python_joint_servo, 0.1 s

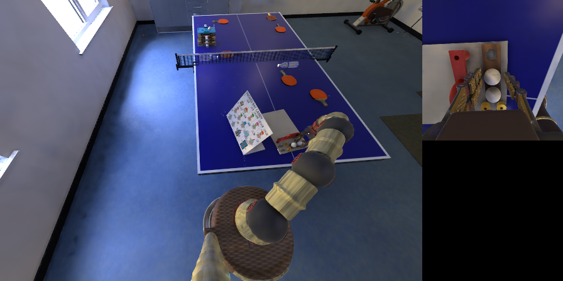R joints 47 62 22 48 0 47 31, 548 -558 44, 0 0 -100, -98 -21 0, 54. Torso joints 324. Base. Head -3 60. Camera 45 180 1039, 49 -2 -87, -5 -100 0
arm.servo_j([0.825, 1.090, 0.392, 0.837, 0.004, 0.819, 0.536])
arm.gripper.move(0.054)
torso.move(0.324)
base.move(0.000, 0.000, 0.000)
head.move(-0.050, 1.052)

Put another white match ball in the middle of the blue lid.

arm.servo_j([0.824, 1.090, 0.391, 0.836, 0.004, 0.820, 0.537])
arm.gripper.move(0.035)
